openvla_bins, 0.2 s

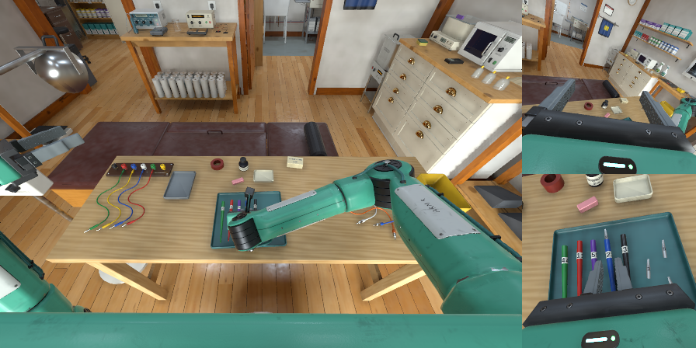R -51 134 711, -5 -5 100, 100 -5 5, 20. L -409 -79 421, 56 -57 60, 81 24 -53, 110. Camera 660, 0 -66 -75

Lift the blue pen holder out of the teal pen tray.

128 132 136 128 128 128 47 128 128 128 128 128 128 255
